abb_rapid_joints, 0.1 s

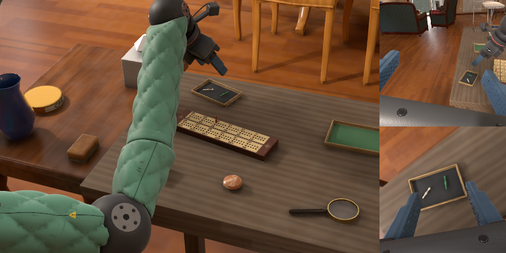R joints 66 15 -57 84 -140 85 38, 962 65 108, 54 15 -83, 28 -96 0, 60. L joints 28 26 18 119 70 -73 143, 763 403 311, 80 -60 -7, -59 -75 -30, 110. Torso joints 565. Camera 386 -1096 875, 32 74 -59, 90 -44 -6
T_ROB_R: MoveAbsJ [65.9,14.7,-57.2,83.8,-139.5,84.5,37.8], vmax, fine, tool0;
T_ROB_R: g_MoveTo 60.1;
T_ROB_L: MoveAbsJ [28.0,25.7,17.7,118.8,70.5,-72.5,142.8], vmax, fine, tool0;
T_ROB_L: g_MoveTo 110.0;
Set_torso [564.8];

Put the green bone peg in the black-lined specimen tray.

T_ROB_R: MoveAbsJ [65.7,16.4,-56.8,88.7,-141.4,84.2,40.0], vmax, fine, tool0;
T_ROB_L: MoveAbsJ [28.1,25.7,17.7,118.7,70.4,-72.5,142.8], vmax, fine, tool0;
